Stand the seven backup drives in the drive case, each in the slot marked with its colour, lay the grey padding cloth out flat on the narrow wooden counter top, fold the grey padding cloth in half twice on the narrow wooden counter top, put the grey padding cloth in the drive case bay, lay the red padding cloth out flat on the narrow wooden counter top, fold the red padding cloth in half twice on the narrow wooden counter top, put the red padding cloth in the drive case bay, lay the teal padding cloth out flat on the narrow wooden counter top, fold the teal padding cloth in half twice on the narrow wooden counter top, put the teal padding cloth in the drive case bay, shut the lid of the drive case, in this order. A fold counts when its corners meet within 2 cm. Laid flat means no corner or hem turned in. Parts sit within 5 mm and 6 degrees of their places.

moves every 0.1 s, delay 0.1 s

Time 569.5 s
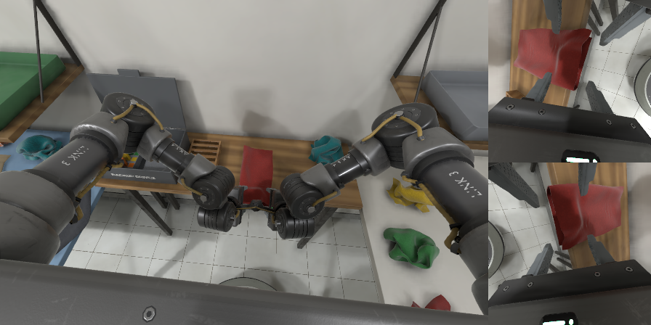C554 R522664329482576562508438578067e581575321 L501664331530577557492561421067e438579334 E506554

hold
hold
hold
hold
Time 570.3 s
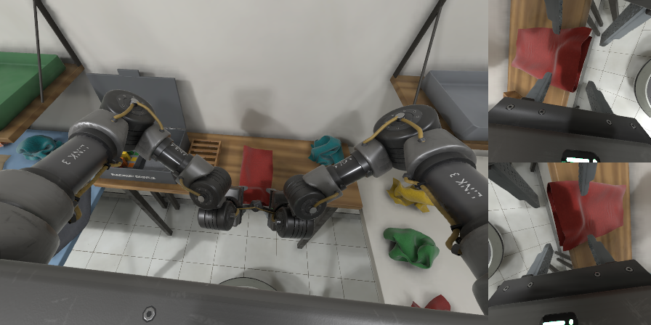C554 R522667330482575564508436577070e580576321 L501666332531576557492561421067e438577335 E506554

R500507507507500499500 L500504506e495501500
R501504509 L500503506e492503499
R501501511502500500500 L500502506e492503499
R501499510e498491503 L501500507
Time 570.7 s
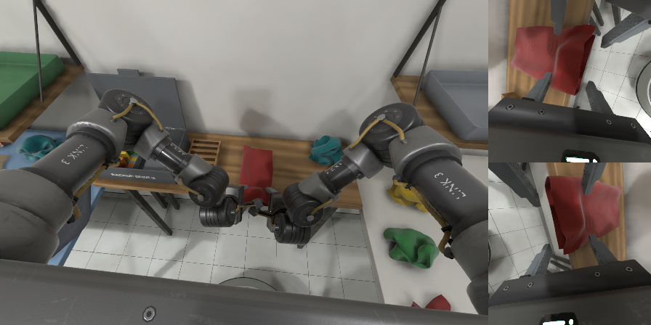C554 R522669332483570569507431572072e575575322 L502667334530577557492561421067e436577335 E506555

R501499507500500500497e506497501 L501499506
R501496502 L501497505
R501493498500500500494 L501495504500500500497
R500491496 L500494502
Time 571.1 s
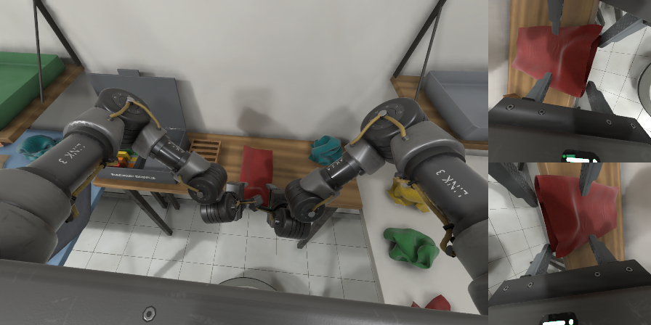C554 R522668335483570570507430571066e577573322 L502667337531576557492561421067e435576335 E506554

R499490496500500500493 L499494501
R499491497 L500493501500500500495
R500491498500500500495 L501493501500500500490
R500492501 L501493500
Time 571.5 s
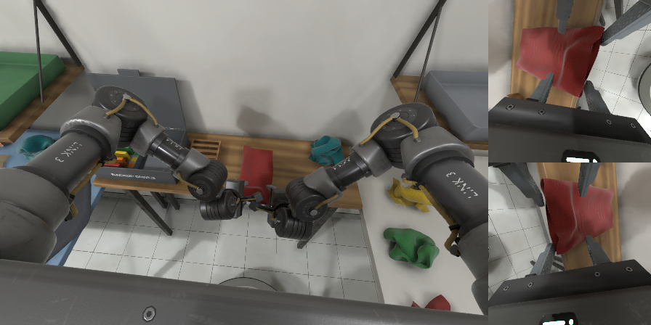C554 R522665334483570570507430572059e581575321 L502664338531577557492561421059e434575335 E506554

R500493502 L500495500
R500496502 L499497500
hold
hold
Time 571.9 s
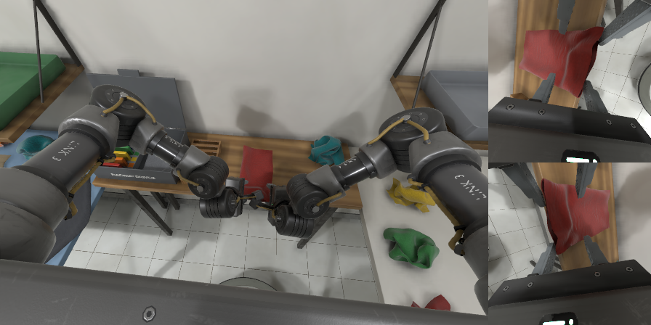C554 R522662335483570569507431572054e585577320 L502662338531577557492561421054e434575335 E506554

hold
R500500498500500500490 L500500497500500500490
R499500495500500500480 L500500495500500500480
R499500494 L500500494
R500500494500500500474 L500500495500500500476
